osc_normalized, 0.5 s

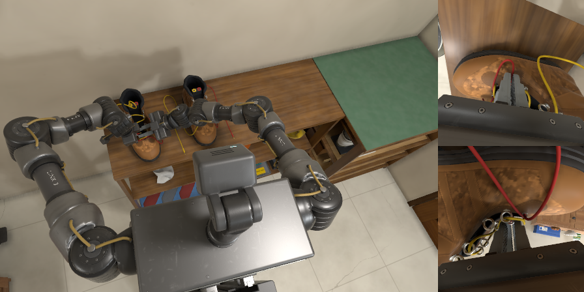R 569 163 105, 8 85 -52, -92 -14 -37, 14. L 568 198 99, 27 -10 -96, 96 13 26, 4. Base. Camera -26 91 1196, 39 -19 -90, -24 -97 10

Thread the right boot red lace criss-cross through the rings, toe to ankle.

[0.004, 0.019, -0.022, 0.000, 0.000, 0.000, 0.87, 0.000, 0.000, 0.000, 0.000, 0.000, 0.000, 0.99, 0.000, 0.000, 0.000]
